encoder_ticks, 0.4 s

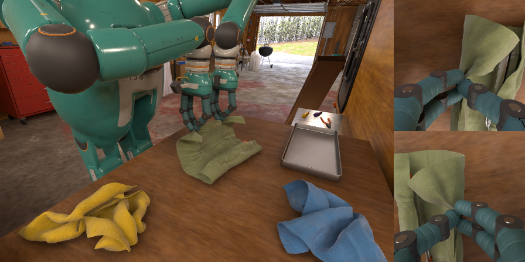R joints 73 36 -61 112 76 -100 -85, 366 -45 909, -1 0 -100, -99 14 1, 0, tips 0 -8 146, 12 3 147, -12 3 147. L joints 112 44 -109 111 -79 57 74, 390 72 906, 0 0 -100, 99 -14 0, 0, tips 0 6 145, 12 -3 146, -12 -3 147. Torso joints 483. Base. Camera 655 -511 1138, -47 78 -41, 85 53 3
2884,2457,1358,3325,2917,908,1079,0,0,-8,146,12,3,147,-12,3,147,3327,2550,805,3310,1144,2695,2889,0,0,6,145,12,-3,146,-12,-3,147,483,0,0,2048

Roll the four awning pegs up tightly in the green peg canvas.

2836,2438,1310,3376,2856,930,1135,0,0,21,127,12,-21,133,-12,-20,133,3296,2534,769,3374,1046,2648,2993,0,0,-23,127,12,19,134,-12,20,133,483,0,0,2048
